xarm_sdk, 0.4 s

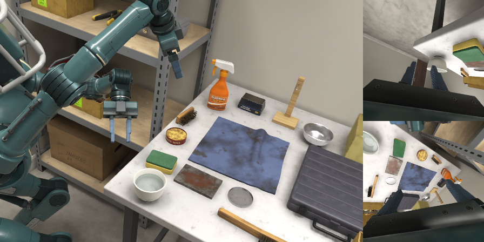R 547 -123 1177, 40 20 -89, 0 98 22, 110. L 400 -131 903, -10 -76 -64, 99 -13 0, 38. Camera 238 -1002 1633, 31 75 -58, 95 -29 14
right.set_servo_cartesian([547.3, -122.9, 1177.0, 166.4, 23.1, 174.5])
right.set_gripper_position(850)
left.set_servo_cartesian([400.4, -130.7, 902.9, 180.0, 50.3, 82.6])
left.set_gripper_position(292)

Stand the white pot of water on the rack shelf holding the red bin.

right.set_servo_cartesian([547.1, -122.9, 1176.8, 166.4, 23.1, 174.5])
left.set_servo_cartesian([420.0, -215.3, 927.6, 167.9, 38.6, 68.9])
